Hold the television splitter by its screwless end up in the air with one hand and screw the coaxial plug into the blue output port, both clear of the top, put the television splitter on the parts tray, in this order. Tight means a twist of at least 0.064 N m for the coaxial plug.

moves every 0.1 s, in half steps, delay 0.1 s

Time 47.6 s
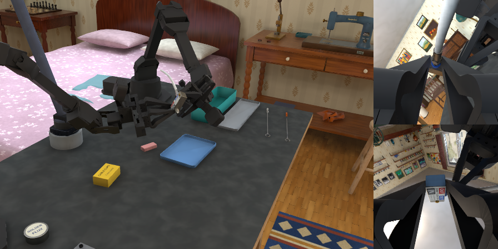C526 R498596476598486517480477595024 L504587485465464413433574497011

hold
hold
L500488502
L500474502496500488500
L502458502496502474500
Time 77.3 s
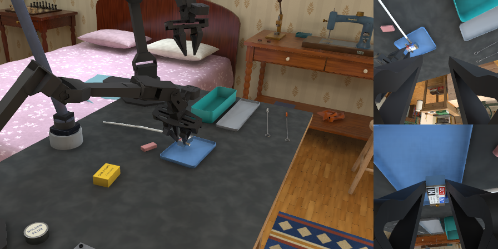C526 R504631495517591539417492554024 L508576546513594468585506553033

hold
R506492502
hold
hold
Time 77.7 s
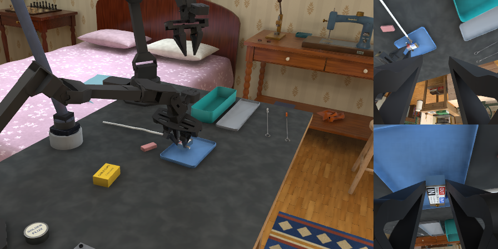C526 R504633495517591539417492555024 L508576546513594468584506553033

R504492502
R506496502504502498500
R506502504
R506506504
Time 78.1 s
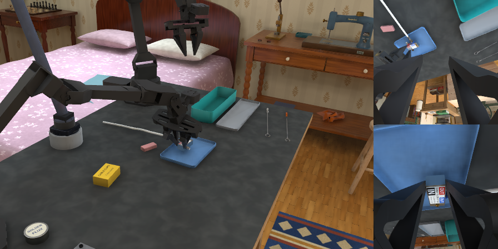C526 R504634495517590539417492555024 L508576546513594468584506553033

R506504504
R506500502
R506496502504500498500
hold
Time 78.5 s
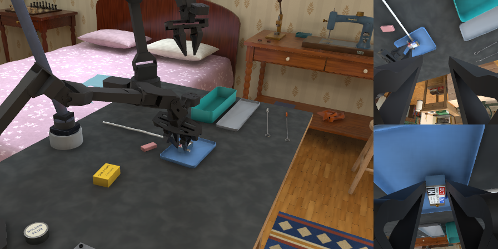C526 R504636496517590540417491555024 L508576546513594468584506553033

hold
R504494500
hold
hold
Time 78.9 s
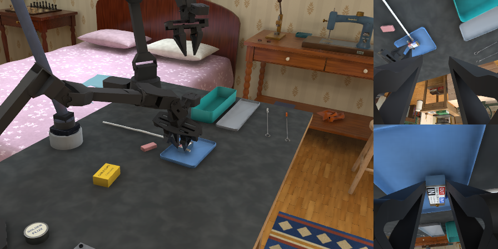C526 R504636496517590540417491555024 L508576546513594468584506553033

R504494500502500498522
hold
R504492500
hold
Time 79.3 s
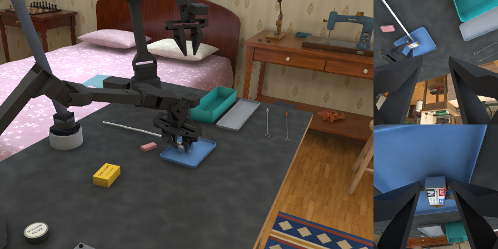C526 R504636496517590540417491555042 L508576546513594468584506553033

R504480500
R504444498504500496500
R504404494506500496500
R502364486
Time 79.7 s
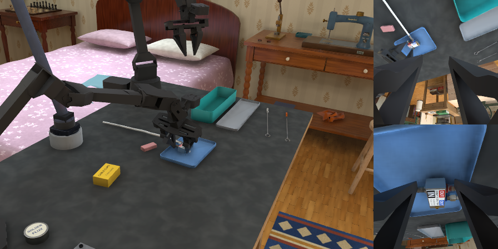C526 R504637495516590540417490555046 L508576546513594468584506553033

R502326478
R500312474508502488500
R496318472
R496342478508500488500
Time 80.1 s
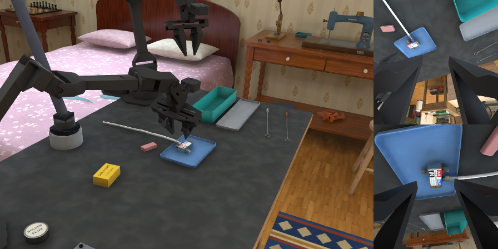C526 R502620491515591540417490555046 L508576546513594468584506553033

R496372486508500488500
R500404492
hold
hold
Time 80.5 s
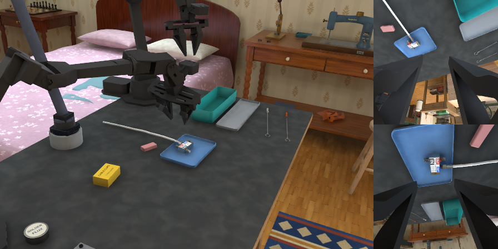C526 R501609489516590540417491555046 L508576546513594468584506553033

hold
hold
hold
R506442500
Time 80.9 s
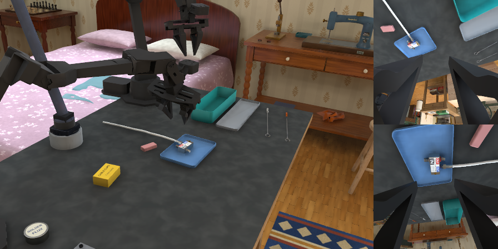C526 R501609489516590540417491555046 L508576546513594468584506553033

hold
hold
R506442500
hold
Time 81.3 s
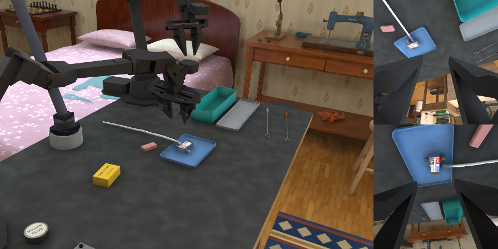C526 R501608489516590540417491555046 L508576546513594468584506553033

done
